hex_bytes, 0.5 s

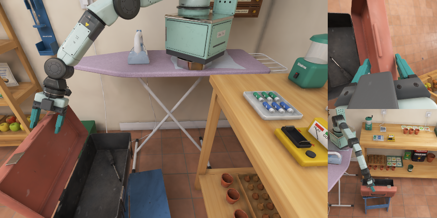R -439 421 466, -32 84 -44, -93 -38 -4, 70. Camera 1224, 0 59 81, 100 0 0

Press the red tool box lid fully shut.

8CB5CD63C800800800413
